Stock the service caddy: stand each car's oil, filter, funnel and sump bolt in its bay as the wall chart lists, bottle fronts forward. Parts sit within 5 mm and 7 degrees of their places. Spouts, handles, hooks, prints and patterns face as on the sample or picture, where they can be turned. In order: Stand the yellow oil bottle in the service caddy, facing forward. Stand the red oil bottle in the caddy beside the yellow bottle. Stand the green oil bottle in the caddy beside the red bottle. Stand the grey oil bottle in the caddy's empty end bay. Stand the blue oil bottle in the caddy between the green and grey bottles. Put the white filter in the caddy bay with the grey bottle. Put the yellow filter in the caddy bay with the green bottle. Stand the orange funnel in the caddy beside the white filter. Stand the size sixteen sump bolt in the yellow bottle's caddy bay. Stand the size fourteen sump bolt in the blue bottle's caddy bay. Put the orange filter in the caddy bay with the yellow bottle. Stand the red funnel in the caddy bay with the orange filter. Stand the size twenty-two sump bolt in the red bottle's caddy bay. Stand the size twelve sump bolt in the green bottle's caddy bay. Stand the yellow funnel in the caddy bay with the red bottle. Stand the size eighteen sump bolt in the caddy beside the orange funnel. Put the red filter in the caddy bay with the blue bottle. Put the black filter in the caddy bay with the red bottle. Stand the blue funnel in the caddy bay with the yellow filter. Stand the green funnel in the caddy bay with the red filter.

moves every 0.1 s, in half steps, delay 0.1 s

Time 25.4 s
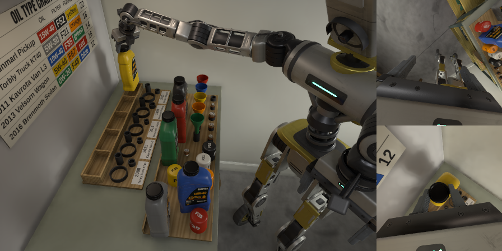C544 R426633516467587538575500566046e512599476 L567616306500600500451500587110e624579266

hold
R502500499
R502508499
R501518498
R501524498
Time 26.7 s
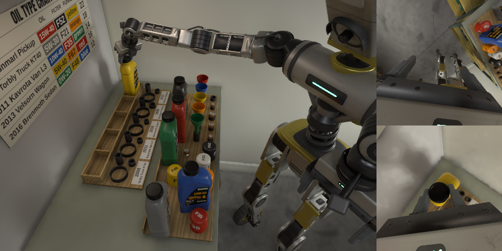C544 R426647516467586538575500566046e514605477 L567616306500600500451500587110e624579266

hold
R502494501
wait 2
R500498500499500502527
hold
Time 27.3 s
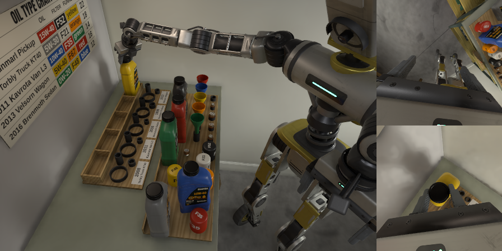C544 R426647516467586538575500566047e514605477 L567616306500600500451500587110e624579266

R502498499
R502502499501500498500
R500498500
R500488500
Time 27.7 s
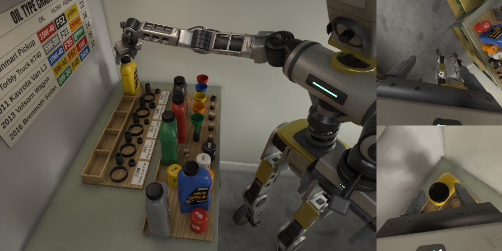C544 R426647516466586538575501566073e514605477 L567616306500600500451500587110e624579266

R502472499
R503454497500498500500
R510446486499492498500
R526450468497482495500
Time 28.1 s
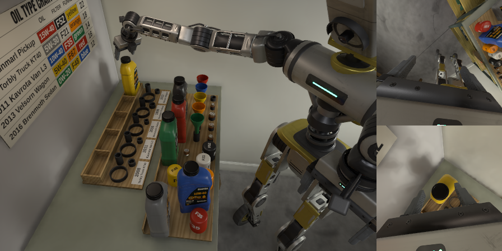C544 R426639516466586537574501567073e514603478 L567616306500600500451500587110e624579266

R543460450496472493500e552494565
R557472431496464491500
R567484419496460491500
R571490412494458492500
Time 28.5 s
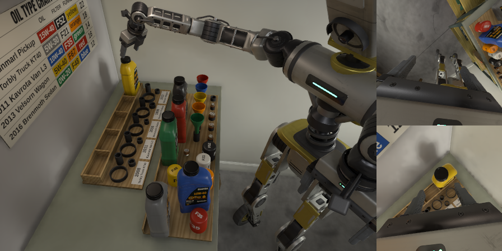C544 R436631503463589528557498582073e524601490 L567616306500600500451500587110e624579266

R572494408494456492500
R574496407494456492500
R574498409493456494500
R573500411494456498500
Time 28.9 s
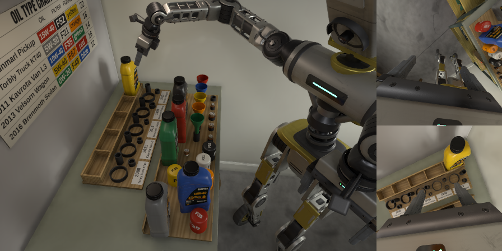C544 R452629484461591513528498596073e539585501 L567616306500600500451500587110e624579266

R573500411496456501500e551456512
R574500409496456501500e545472511
R573502411495456503500e540476507
R571506410496456505500e534482505
